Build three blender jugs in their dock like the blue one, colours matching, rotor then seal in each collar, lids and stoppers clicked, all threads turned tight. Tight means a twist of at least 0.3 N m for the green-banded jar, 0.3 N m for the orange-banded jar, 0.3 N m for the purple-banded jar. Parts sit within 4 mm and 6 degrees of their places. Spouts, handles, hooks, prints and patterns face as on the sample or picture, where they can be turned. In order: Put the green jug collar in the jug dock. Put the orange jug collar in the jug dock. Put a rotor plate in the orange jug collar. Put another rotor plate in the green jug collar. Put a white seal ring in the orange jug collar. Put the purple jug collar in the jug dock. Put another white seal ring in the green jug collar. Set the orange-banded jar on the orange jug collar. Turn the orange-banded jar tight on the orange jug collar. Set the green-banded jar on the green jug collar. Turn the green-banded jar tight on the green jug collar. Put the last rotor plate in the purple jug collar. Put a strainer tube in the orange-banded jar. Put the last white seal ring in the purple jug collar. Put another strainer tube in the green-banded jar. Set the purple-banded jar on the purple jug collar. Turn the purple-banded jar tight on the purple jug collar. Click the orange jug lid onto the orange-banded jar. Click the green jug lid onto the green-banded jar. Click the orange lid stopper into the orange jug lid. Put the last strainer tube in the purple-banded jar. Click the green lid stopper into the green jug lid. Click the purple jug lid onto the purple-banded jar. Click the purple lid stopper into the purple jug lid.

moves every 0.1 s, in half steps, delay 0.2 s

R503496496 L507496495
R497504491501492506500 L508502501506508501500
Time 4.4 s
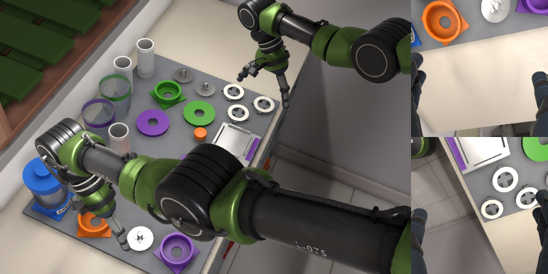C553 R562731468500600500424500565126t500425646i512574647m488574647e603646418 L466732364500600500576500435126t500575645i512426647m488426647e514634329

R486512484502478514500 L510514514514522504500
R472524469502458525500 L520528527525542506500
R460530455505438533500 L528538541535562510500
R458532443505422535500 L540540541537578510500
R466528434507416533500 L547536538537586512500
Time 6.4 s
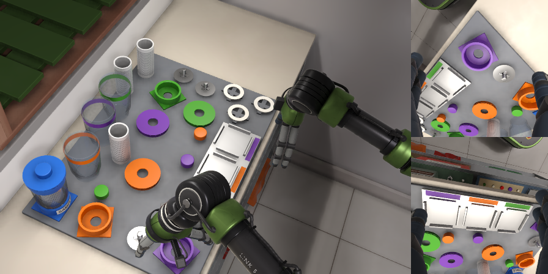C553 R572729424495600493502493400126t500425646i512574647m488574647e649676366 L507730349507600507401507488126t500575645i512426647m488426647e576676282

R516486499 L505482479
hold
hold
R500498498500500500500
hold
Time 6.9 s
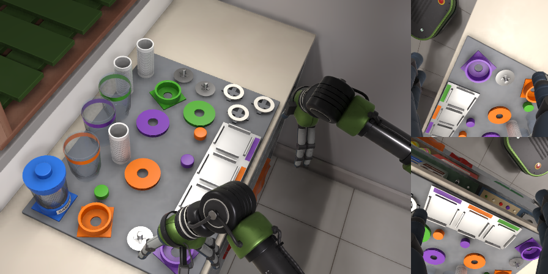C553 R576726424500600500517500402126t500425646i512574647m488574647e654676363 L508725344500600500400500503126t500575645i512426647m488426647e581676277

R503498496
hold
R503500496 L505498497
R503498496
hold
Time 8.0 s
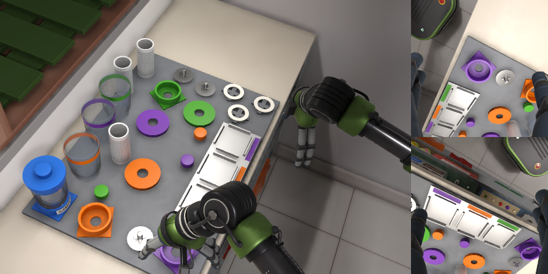C553 R576725423500600501518501402126t500425646i512574647m488574647e654676364 L508725344500600500400500503126t500575645i512426647m488426647e581676278

B526463525
B532456530
L501500506 B536450533
B538447536
B539446537
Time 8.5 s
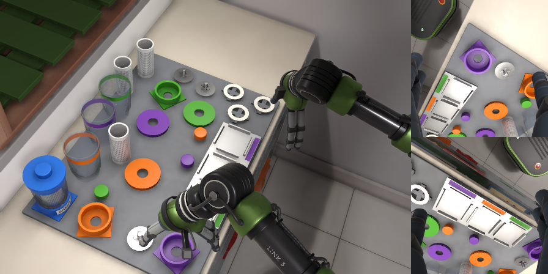C553 R569725441500600500526501403126t500425646i512574647m488574647e651676391 L508725356500600500400500494126t500575645i512426647m488426647e586676299

B539447537
B537449535
B534453532
B529458528
B524466523
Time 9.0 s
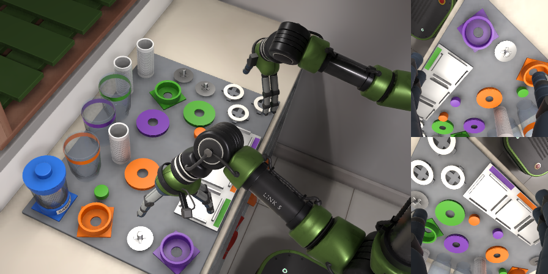C553 R554726467500600500539500408126t500425646i512574647m488574647e642676427 L505725375500600500402500481126t500575645i512426647m488426647e590676327

B518475518
B511484511
hold
hold
R501498494t500501500i500499500m500499500 L501498494t500499500i500501500m500501500 B500500500
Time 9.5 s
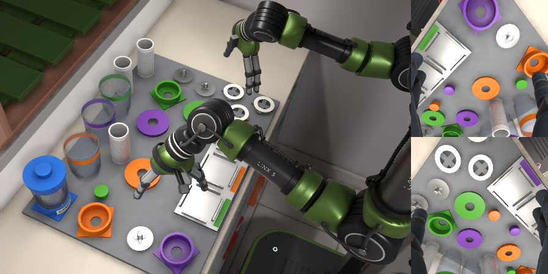C553 R545726480500600500545500411126t500425646i512574647m488574647e637676443 L502725384500600500403500474126t500575645i512426647m488426647e591676339

R488506502500498500500t500509500i500491500m500491500 L488498502500502500500t500491500i500509500m500509500
R467518515500496500500t500512500i500488500m500488500 L466496513500504500500t500488500i500512500m500512500
R435538526500490500500t500511500i500489500m500489500 L435494524500508500500t500489500i500511500m500511500
R410558532500486500500t500510499i500490499m500490499 L415492527500510500500t500489500i500511500m500511500
R391578535500484500500t500508500i500494500m500494500 L419492524500510500500t500492500i500506500m500506500
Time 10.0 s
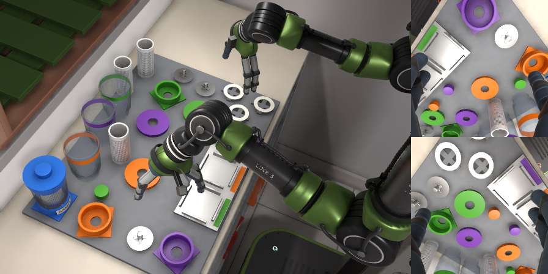C553 R542727480500600500546501411112t500435646i512564647m488564647e632676444 L499725384500600500403500476113t500566646i512436647m488436647e586676342

R383590536500484500500t500510501i500493501m500493501 L439494515500508502500t500490501i500507501m500507501
R381598536500482502500t500502500i500498500m500498500 L471496506t500499500i500502500m500502500
R383598536502482502500t500507500i500494500m500494500 L490496500t500497500i500504500m500504500
R389586537502484502500t500522499i500482500m500482500 Lt500501499i500499499m500499499
R397572534502484502500t500502500i500499500m500499500 Lt500483499i500512500m500512500
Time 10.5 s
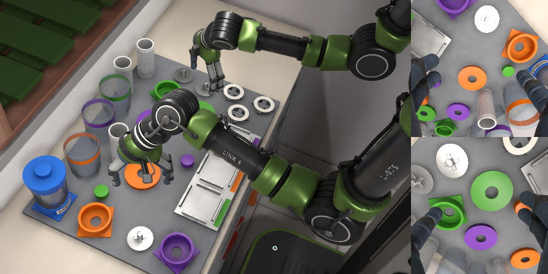C553 R517746488501600500557499418092t500445646i512555647m488555647e605673451 L485724388500600500402500482093t500555646i512445647m488445647e577676348

R416552529500488502500t500495499 Lt500500499i500500499m500500499
R438536521500490502500i500508499m500508499 L502500500t500501500i500501500m500501500
R464518511
Rt500498500
hold
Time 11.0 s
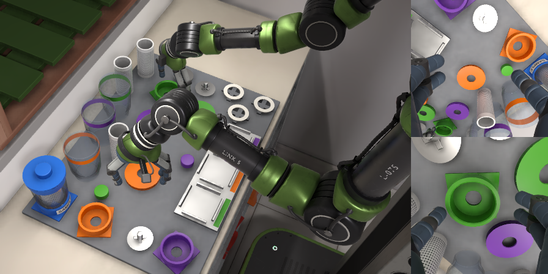C553 R497760495501600500565500424087t500448645i512552647m488552647e578659460 L485724388500600500402500482086t500552646i512449647m488449647e577676348

hold
hold
R502498500
hold
hold
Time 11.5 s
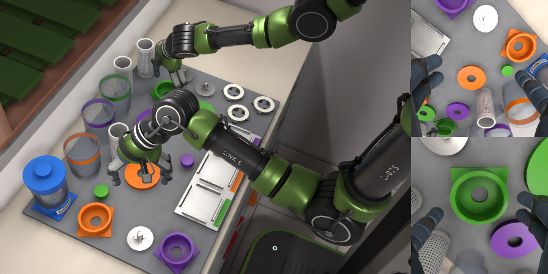C553 R496761495500600500565500424089t500446645i512553646m488553646e577659460 L485724388500600500402500482088t500553646i512448647m488448647e577676348

L500500500
L500498500
hold
hold
hold
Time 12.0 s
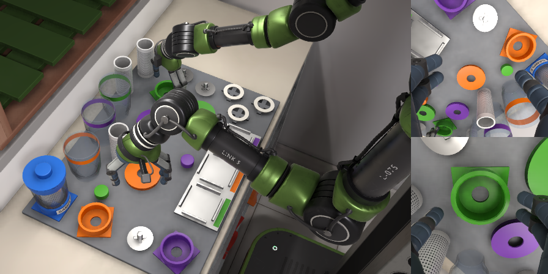C553 R496761495500600500565500424089t500446646i512553646m488553646e577658460 L484724388500600500402500482088t500553646i512448647m488448647e577676348

hold
Re504508499 L502498500e495506503
R502496498e513526496 Le495516503
Re521544493 Le493526503
Re526554492 Le491534505
Re525558494 Le491540505
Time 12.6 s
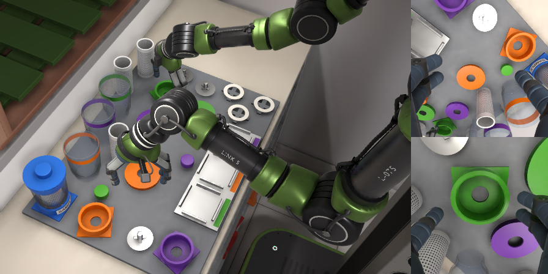C553 R496761495500600500565500424089t500446646i512553646m488553646e580663460 L484724389500600500402500482088t500553646i512448647m488448647e576678348

Re523558494 Le489542506
R502498500e519554495 Le489540506
Re513546496 Le489536506
Re508534499 L502500498e491528505
Le493518505
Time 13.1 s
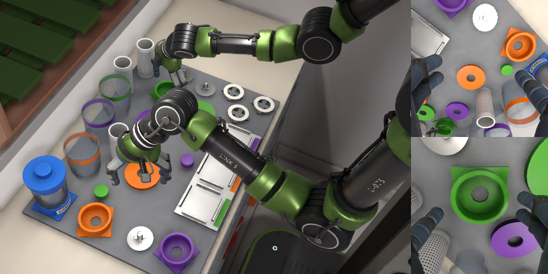C553 R496761495500600500565500424089t500446646i512553646m488553646e585675458 L484724389500600500402500482088t500553646i512448647m488448647e575687349

hold
R502500498
hold
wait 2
R504504501
R504512503 L502498500
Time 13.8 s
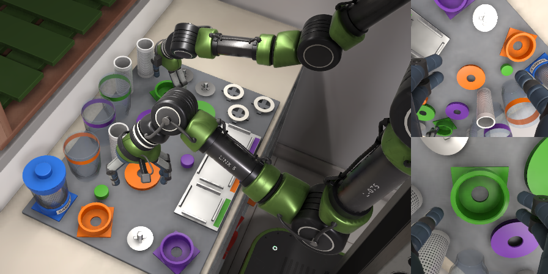C553 R496761495500600500565500424089t500446646i512553646m488553646e586678458 L484724388500600500402500482088t500553646i512448647m488448647e575689349

R504526503
R502536500
R502534498500498500500
R502524498
R502512498
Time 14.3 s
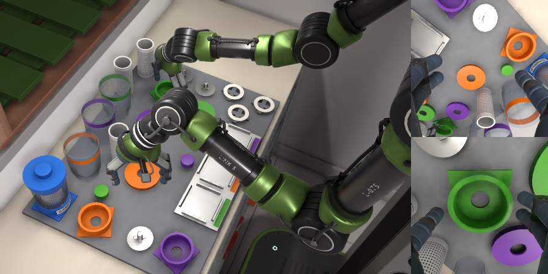C553 R496767496500600500565500424089t500446646i512553646m488553646e584677459 L484724389500600500402500482088t500553646i512448647m488448647e575689349

hold
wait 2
R502498500
hold
R500498502
R500496502
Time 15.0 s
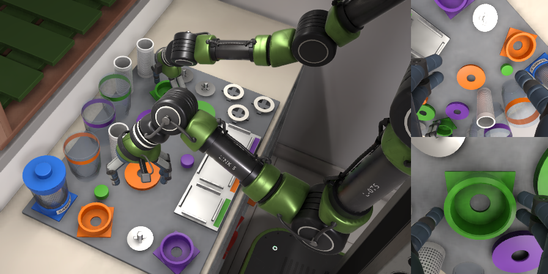C553 R496768496500600500566500425089t500446646i512553646m488553646e583676459 L484724389500600500402500482088t500553646i512448647m488448647e575689349

hold
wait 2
Rt500504500i500495500m500495500
Rt500505500
Rt500505500i500495500m500495500
Rt500505500i500495500m500495500
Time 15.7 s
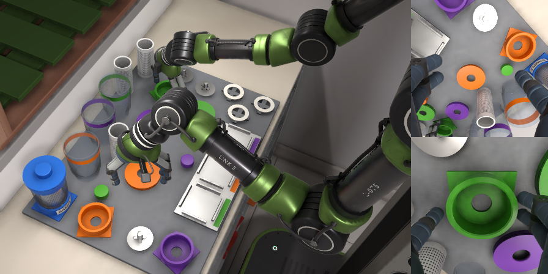C553 R496768496500600500566500425086t500448646i512551646m488551646e582676459 L484724389500600500402500482088t500553646i512448647m488448647e575689349

R502498500t500505500i500495500m500495500
Rt500505500i500495500m500495500
Rt500503500i500498500m500498500
Rt500509500i500493500m500493500
Rt500516499i500488500m500488500
Rt500518498i500486499m500486499
R502494498t500518498i500485499m500485499
R503478494t500518498
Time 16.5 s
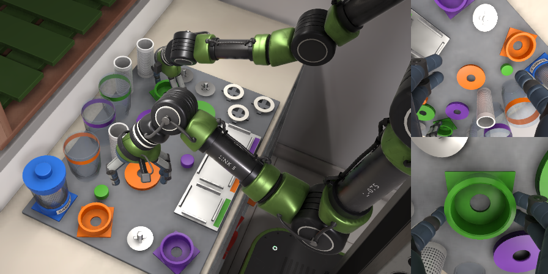C553 R496768496500600500566500425074t500454645i512546647m488545647e582676459 L484724389500600500402500482088t500553646i512448647m488448647e575689349

R506460485500498500500
R515446456500494500500
R526444423500488500500
R536460388500482500500
R542478365500478500500
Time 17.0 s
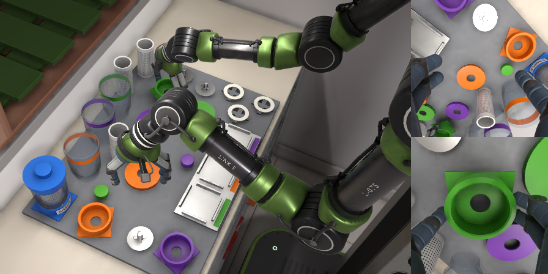C553 R497760490500600500568500427074t500455645i512546646m488545647e590681455 L484724389500600500402500482088t500553646i512448647m488448647e575689349

R544494351498476500500
R544498347498476500500
R544500347498476500500
R546500347500476500500
R546500349498476500500
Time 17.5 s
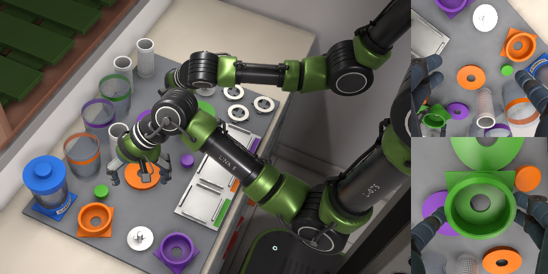C553 R506758458500600500580500440074t500455645i512546646m488545647e606687445 L484724388500600500402500482088t500553646i512448647m488448647e575689350

R546500349498476500500
R546500347498476500500
R544500347498476500500
R543498353498478500500
R540498363498480500500
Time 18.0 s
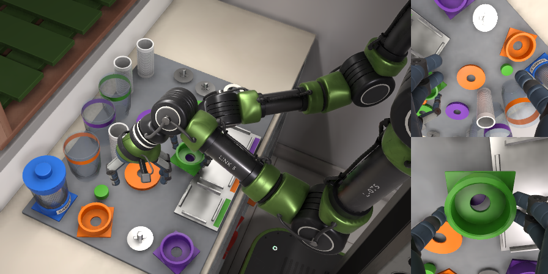C553 R516758424500600501590501456074t500455645i512546646m488545647e614689440 L484724388500600500402500482088t500553646i512448647m488448647e574689350

R534506390498484500500
R522512423498488500500
R512512459
hold
R504500499500498500500
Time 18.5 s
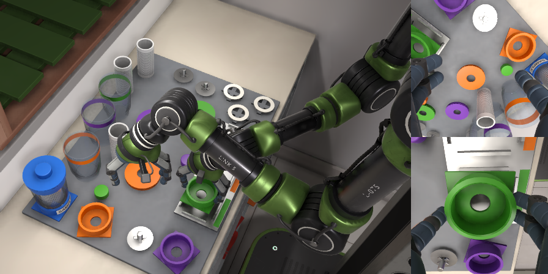C553 R522759401500600500594500467074t500455645i512546646m488545647e614688436 L484724388500600500402500482088t500553646i512448647m488448647e574689350

hold
hold
R502506500
R502516500498498500500
R502526500
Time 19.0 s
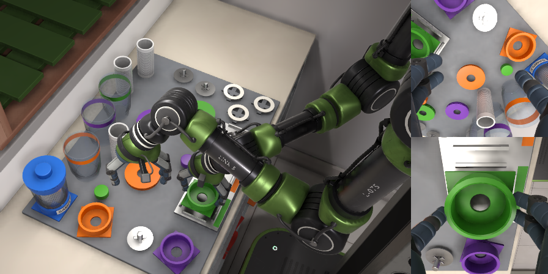C553 R523760401500600500595500468074t500455645i512546646m488545647e614688436 L484724388500600500402500482088t500553646i512448647m488448647e574689350

R504532503
R502526500500500500500
R502518500
R502510500
hold
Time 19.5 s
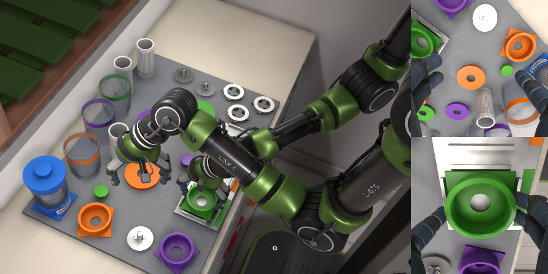C553 R523766401500600500595500468074t500455645i512546646m488545647e613688435 L484724388500600500402500482088t500553646i512448647m488448647e574689350

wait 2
R502498500500498500500t500509500i500492500m500492500 L490512498
Rt500499500i500500501m500500501 L476528496500502500500
Rt500498500i500502500m500502500 L454556495500504500500
R502498500500498500500t500498500i500503500m500503500 L434582494500506500500
R502492500t500497500i500503500m500504500 L418608491500506500500
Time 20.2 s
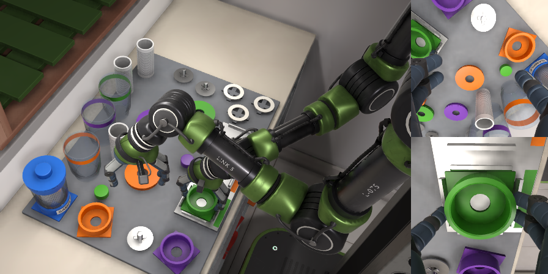C553 R523766401500600500595500469076t500453645i512547647m488546647e613688435 L482727388500600500402500482088t500553646i512448647m488448647e572689350

R502484500t500495500i500505500m500505500 L412622490502506500500
R501468504i500503500m500503500 L412622490502506500500
R504456515500502500500 L418610491502506502500
R505452547500510500500 L434582492
R505458584500520500500 L457552493500504502500
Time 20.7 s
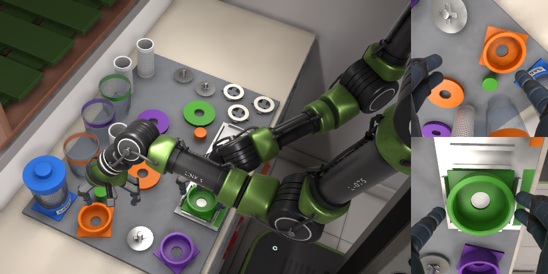C553 R522763401500600500595500470086t500448645i512552647m488551647e614688436 L463752386501600500401501487088t500553646i512448647m488448647e557685355

R505474624500528500500 L478524497
R507490651502534500500
R506500665502536500500
R506504667502538500500 L502498502
R506508667502538500500
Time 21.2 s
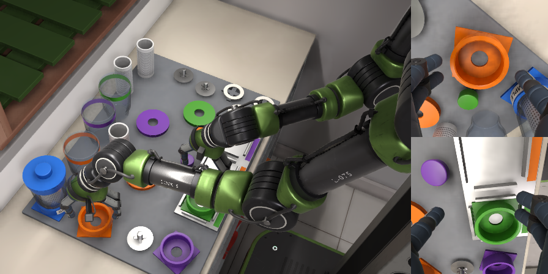C553 R523756424500600499588499453087t500447645i512552647m488551647e621690442 L455761385501600500401501489088t500553646i512448647m488448647e551683357

R504508667502538500500
R504510669502536500500
R504510669502536500500
R504510669502538500500 L502498498
R504508667502538500500
